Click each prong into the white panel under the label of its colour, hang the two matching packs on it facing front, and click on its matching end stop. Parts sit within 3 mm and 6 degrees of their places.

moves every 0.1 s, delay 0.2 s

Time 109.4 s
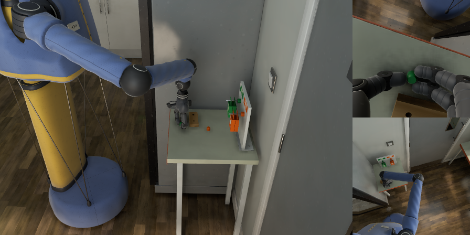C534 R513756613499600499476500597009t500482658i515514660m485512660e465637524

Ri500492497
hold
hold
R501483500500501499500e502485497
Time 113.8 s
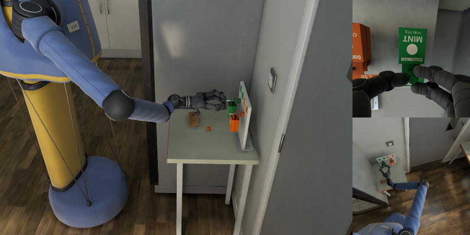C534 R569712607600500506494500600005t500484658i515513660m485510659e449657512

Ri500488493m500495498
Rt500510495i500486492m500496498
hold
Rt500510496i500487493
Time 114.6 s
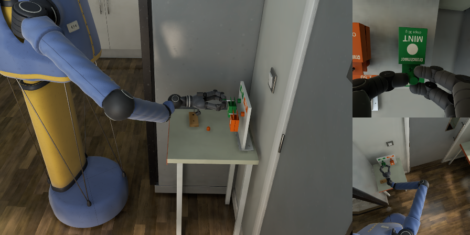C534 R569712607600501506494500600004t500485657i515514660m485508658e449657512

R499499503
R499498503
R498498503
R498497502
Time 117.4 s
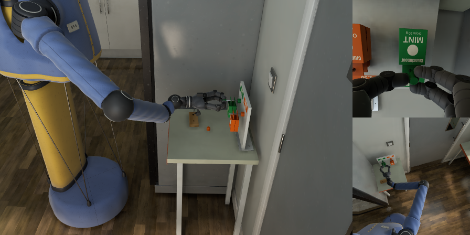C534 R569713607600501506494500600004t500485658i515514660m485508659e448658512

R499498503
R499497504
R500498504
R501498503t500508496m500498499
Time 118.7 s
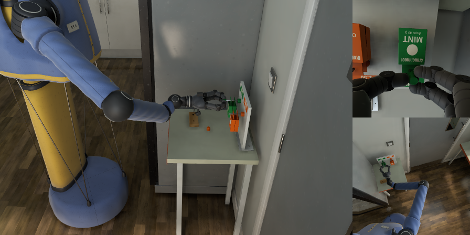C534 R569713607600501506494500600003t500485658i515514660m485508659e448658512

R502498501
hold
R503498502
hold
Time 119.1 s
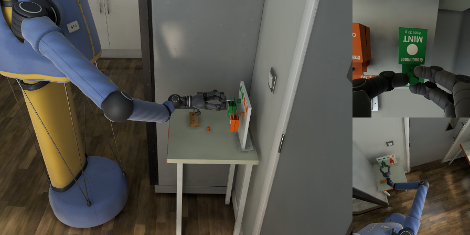C534 R569712607600501506494500600004t500485658i515514660m485508659e448658512

R501497502
R500495503
R501496504
R500496503
R499496502
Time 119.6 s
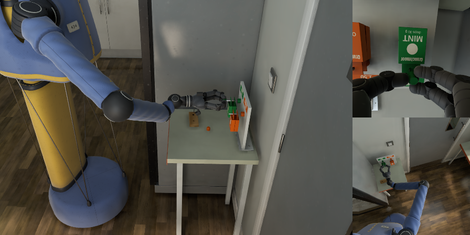C534 R569712607600501506494500600004t500485658i515514660m485508659e448658512

R500496501
R502497501i500484489
R502497501
R502497501
hold
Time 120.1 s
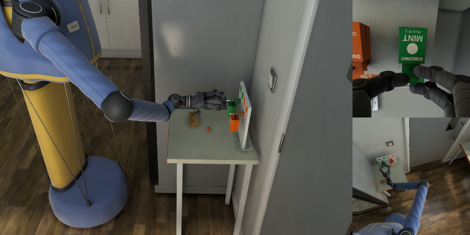C534 R569712607600501506494500600004t500485658i515514660m485508659e448658511

R501496501
R501495500
R500496501
R499497500
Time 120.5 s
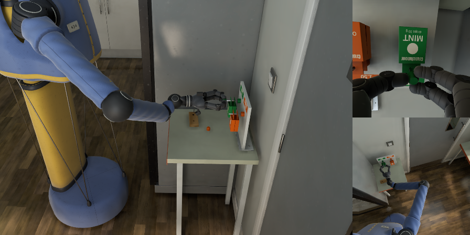C534 R569712607600501506494500600004t500485658i515514660m485508659e448658511

R500497500
R501498500
R502498501
R502498501
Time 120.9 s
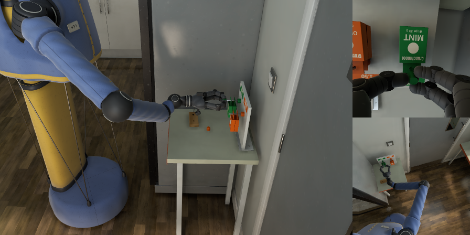C534 R569712606600501506494500600004t500485658i515514660m485508659e448658511

R503499501
R502499500
R500499499
hold
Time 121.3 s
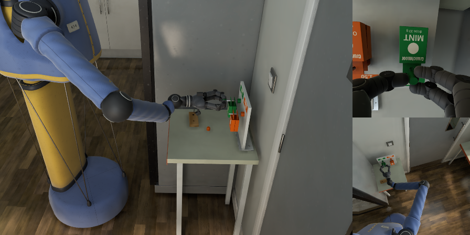C534 R569712606600501506494500600004t500485658i515514660m485508659e448658511

R500501501
R499500502
R499497501
R500497501t500508497i500485490m500499500
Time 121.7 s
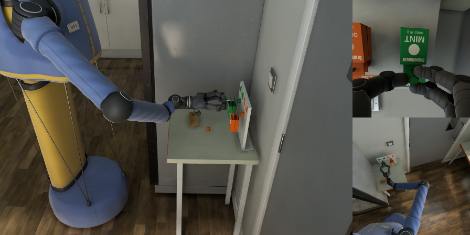C534 R569713606600501506494500600004t500485658i515514660m485508659e447658511

R502498501t500506498i500488492m500501501
Rt500507497i500487491m500499500
R502498501i500486491
R502498501t500509496i500485490m500497498
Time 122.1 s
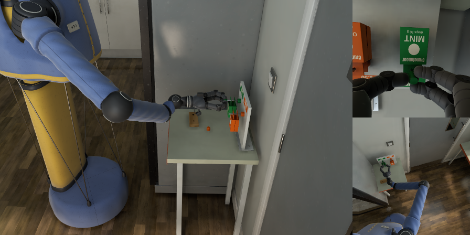C534 R570712606600501506494500600004t500485658i515514660m485509660e448658511

R502499502
R503499502m500497498
hold
R503499501
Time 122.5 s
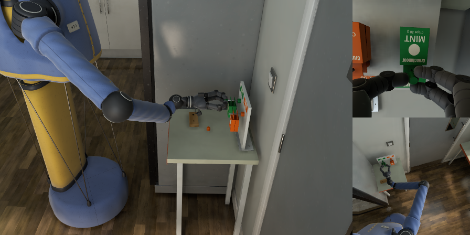C534 R570712606600500506494500600004t500485658i515514660m485508660e448658511

R504499501500499499500
hold
R503499501
hold
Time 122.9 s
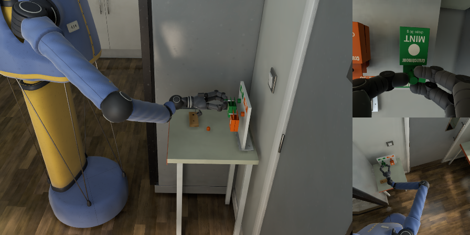C534 R571712606600500507493500600004t500485658i515514660m485509659e448659511

R502498501500499500500
hold
hold
R499499501
hold
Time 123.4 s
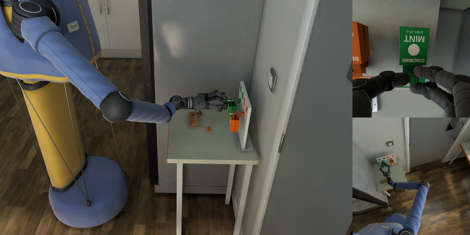C534 R571712606600500508492500600004t500485658i515514660m485509659e447658511

hold
hold
R500498501
Rt500511494i500484489m500496498
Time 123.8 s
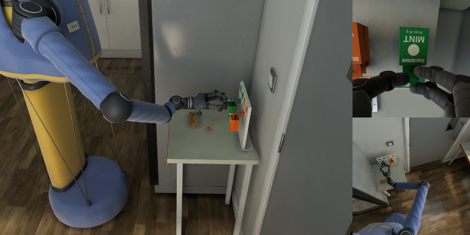C534 R571712606600500508492500600004t500485659i515514660m485508659e447658511

R503498501t500516491i500480487m500493497
R506499501t500516490m500492496
R509499501
R512499501
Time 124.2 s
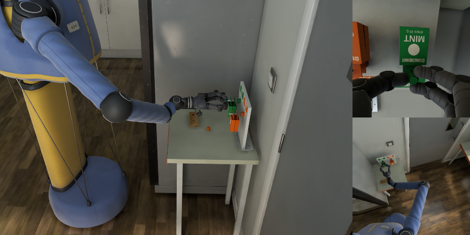C534 R571712606600500508492500600004t500485658i515514659m485508659e447658511

R512499501t500517489i500483492m500489493
hold
hold
R506498501
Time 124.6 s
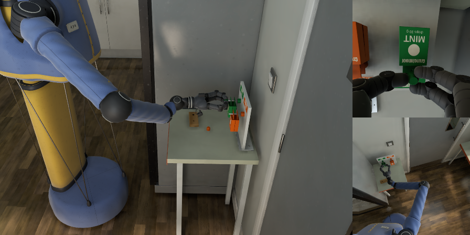C534 R571712606600500508492500600004t500485657i515514659m485508658e447659511

R502498501
R498498501e500499499
R496498501e500499499
R496498502
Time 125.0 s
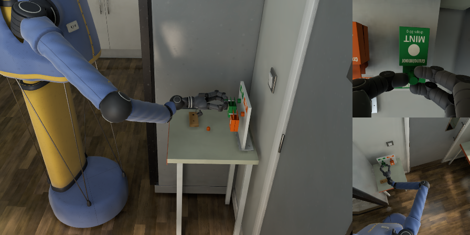C534 R571712606600500508492500600004t500485657i515514659m485508658e447658511

R496498502t500516490i500484492m500490494
Rm500489493
Rt500517489i500483491
hold
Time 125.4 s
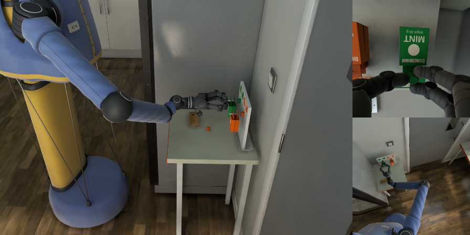C534 R571712606600500508492500600003t500485658i515514660m485508659e447658510

hold
R499498501500500500500
hold
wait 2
Rt500511493i500489494m500493496
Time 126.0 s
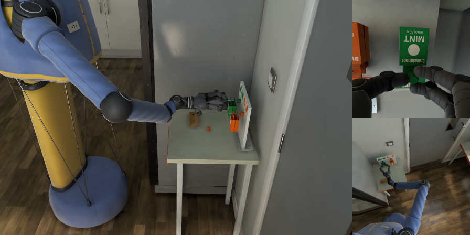C534 R571712606600501508492500600003t500485658i515514661m485508658e447657510

Rt500502499i500498499m500499499
Rt500499500i500501500m500501500
Rt500497500i500502500m500502500
Rt500496500i500503500m500503500
Rt500494499i500506499m500509500
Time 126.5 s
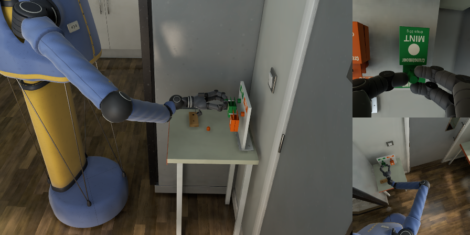C534 R571712606600501508492500600006t500484659i515515661m485509659e447657510

Rt500493500i500510499m500515501
Rt500495500i500509499m500515501
Ri500504500m500509501
Ri500499500m500501500
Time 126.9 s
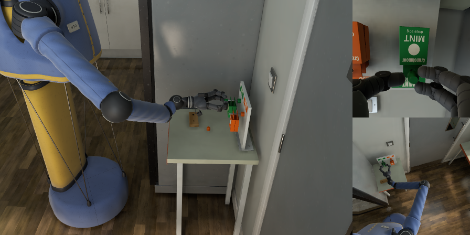C534 R571712606600500508492500600022t500477658i515522660m485520659e447658510

Ri500498500m500498500
hold
hold
R481498502500501502500
R463498503500501506500e488498485
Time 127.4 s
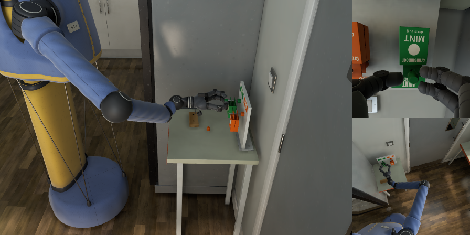C534 R571712606600500508492500600026t500475658i515523660m485524660e447658510

R455501502499502511500e486491479
R458503502498502515500e487485478
R470508502497501517500e490480479
R482511501496500517500e495473481
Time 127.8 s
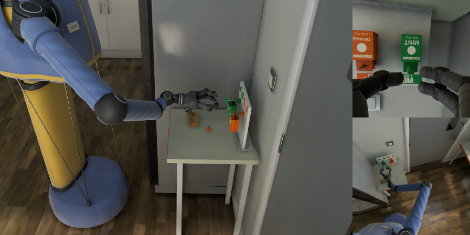C534 R556713606599512506494500600026t500475659i515523660m485523660e443656505

R489512501496500516500e494475482
R492511500497499515500e488486482
R494510500497499514500
R495510500497499514500
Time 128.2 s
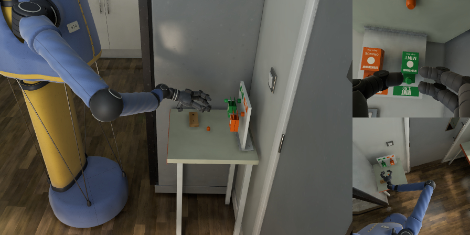C534 R549719606594534504494504600026t500475659i515523660m485523660e441648498

R496509499497499514500
R497509499497498514500
R497511499497498514500e496512503
R498512499496498514500e508502508
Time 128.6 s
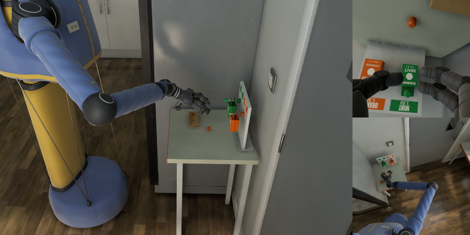C534 R547724606586551503493506600026t500475659i515523660m485523660e436649494

R498513500496498515500e518492512
R498516499496497518500e526484517
R498517499495497520500e530482521
R498518498495497521500e529486524
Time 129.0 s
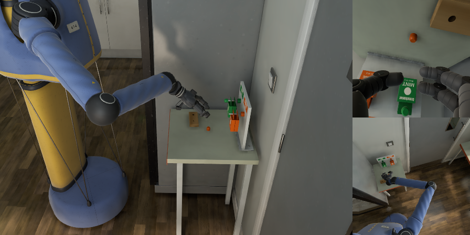C534 R546730605574567503488509599026t500475659i515523660m485523660e438651496

R498517499495497521500
R498511500496497515500
R498504501498499507500
R499500501
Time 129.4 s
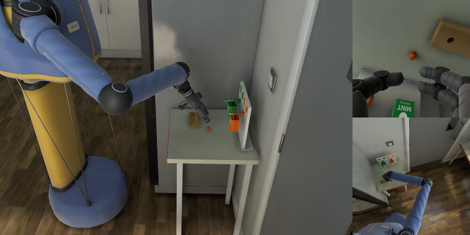C534 R545738604553585502480510597026t500475659i515523660m485523660e448645505

hold
hold
hold
R500499503
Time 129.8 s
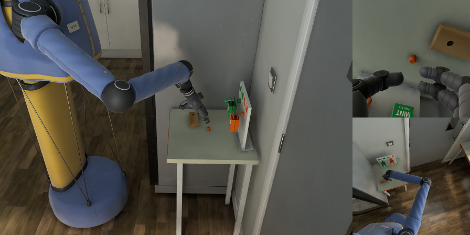C534 R545739603550587501480511597026t500475659i515523660m485523660e451644507

R500499503
hold
hold
R503503500500500508500
